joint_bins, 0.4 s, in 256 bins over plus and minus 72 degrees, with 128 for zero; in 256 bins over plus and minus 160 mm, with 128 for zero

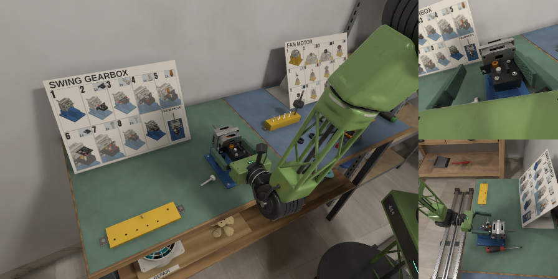R joints -13 39 131 -112 78 -9, 781 -60 117, 58 -80 -14, -81 -59 1, 104. Torso joints 562. Base. Camera 795 536 680, 7 -74 -67, -98 -16 8

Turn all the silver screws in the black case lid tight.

127 133 135 114 146 140 255 128 128 128 128
